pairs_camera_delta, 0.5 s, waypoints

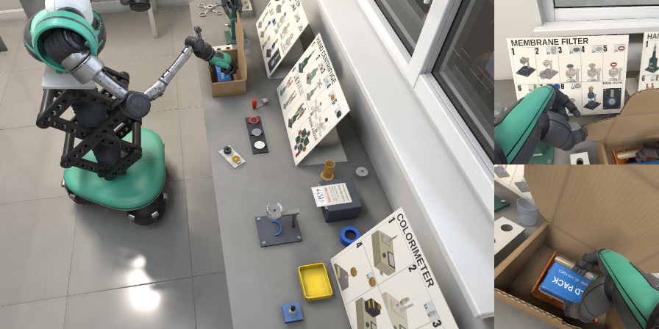R -102 -396 1755, -1 48 88, 99 -13 8, 51, tips 15 14 124, 24 80 126, 6 80 126, -10 43 56, -22 41 51. L -53 -636 1742, 22 93 31, -93 29 -21, 11, tips 15 -29 124, 15 -65 126, 6 -44 74, -10 -40 66, -21 -39 60. Base. Camera 1933, -1 -62 -78

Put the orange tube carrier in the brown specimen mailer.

R: position x=-3 y=-14 z=-18 rotation rx=-0.1 ry=-0.6 rz=-0.1 grip=+8 thumb thumb_x=+0 thumb_y=-4 thumb_z=+0 index index_x=+0 index_y=+5 index_z=+0 middle middle_x=+0 middle_y=+5 middle_z=+0 ring ring_x=+0 ring_y=+0 ring_z=+0 little little_x=+1 little_y=-1 little_z=+1 | L: position x=+1 y=+1 z=+0 rotation rx=+0.1 ry=+0.0 rz=+0.0 grip=-1 thumb thumb_x=+0 thumb_y=+0 thumb_z=+0 index index_x=+0 index_y=+0 index_z=+0 middle middle_x=+0 middle_y=+0 middle_z=-1 ring ring_x=+0 ring_y=+0 ring_z=+0 little little_x=+1 little_y=+0 little_z=+0 | base forward=+0 left=+0 turn_left=+0.0
